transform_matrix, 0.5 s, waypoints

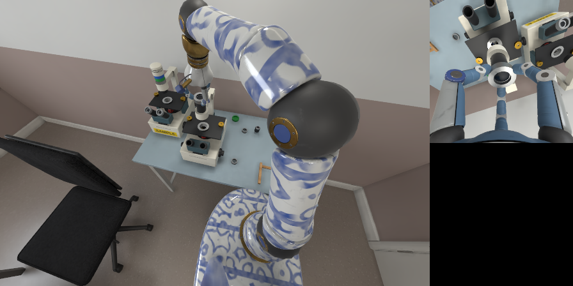R 449 306 360, 18 9 -98, 78 59 20, 44, tips 0 -29 146, 25 15 145, -27 15 146. Base. Camera 10 165 717, 55 11 -83, 19 -98 0
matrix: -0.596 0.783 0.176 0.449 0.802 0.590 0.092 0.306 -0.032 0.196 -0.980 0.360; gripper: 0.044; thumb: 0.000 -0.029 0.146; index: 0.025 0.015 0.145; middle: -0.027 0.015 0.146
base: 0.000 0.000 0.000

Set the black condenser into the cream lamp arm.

matrix: -0.596 0.783 0.178 0.449 0.803 0.589 0.093 0.306 -0.032 0.198 -0.980 0.354; gripper: 0.029; thumb: 0.000 -0.004 0.135; index: -0.003 -0.001 0.129; middle: 0.005 -0.003 0.128
